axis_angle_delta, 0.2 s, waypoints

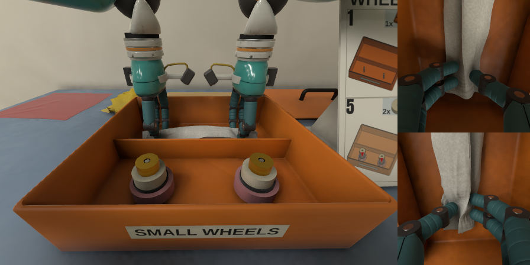R 483 -94 26, 2 0 -100, 100 0 2, 14, tips 0 -16 145, 12 15 147, -12 15 147. L 484 91 27, 2 0 -100, -100 -1 -2, 14, tips 0 16 145, 12 -15 147, -12 -15 146. Base. Head 0 32. Camera 198 0 199, 85 0 -53, 0 -100 0

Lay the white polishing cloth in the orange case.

right position: 0.0 0.0 -0.5; gripper: 1.4; thumb: 0.0 0.0 0.0; index: 0.0 0.0 0.0; middle: 0.0 0.0 0.0
left position: 0.0 0.0 -0.4; gripper: 1.4; thumb: 0.0 0.0 0.0; index: 0.0 0.0 0.0; middle: 0.0 0.0 0.0
base: 0.0 0.0 0.0
head: 0.1 0.0
